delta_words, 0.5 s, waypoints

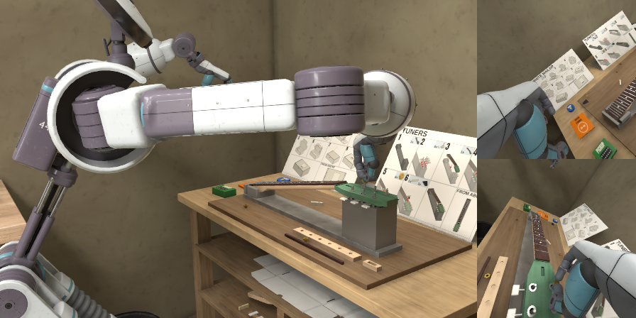R 340 382 1318, 0 100 0, -8 0 100, 0, tips 24 43 133, 27 71 135, 9 55 82. L -82 215 1881, 1 100 0, -94 0 -35, 42, tips 22 -16 147, 21 -101 148, 9 -55 93. Base. Camera 566, -1 23 97, 100 4 0

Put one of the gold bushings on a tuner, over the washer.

R down 9t501505499i501494497m500501498 L right 0t499499500i500500500m500500499 B500500500
